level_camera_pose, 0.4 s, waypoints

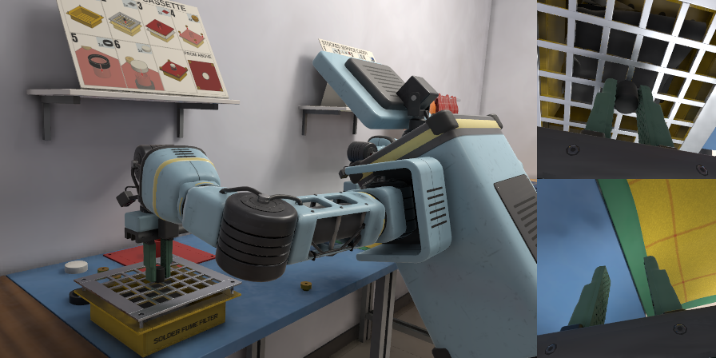R 294 320 1350, 1 100 0, 73 -1 68, 35. L -197 309 802, 1 100 0, 68 -1 73, 21. Base. Camera 410, 1 15 99, 100 -4 0
R573580587501600500573499568035 L451577451501600500568499573021 B500500500

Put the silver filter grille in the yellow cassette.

L451579451500600501567499574000
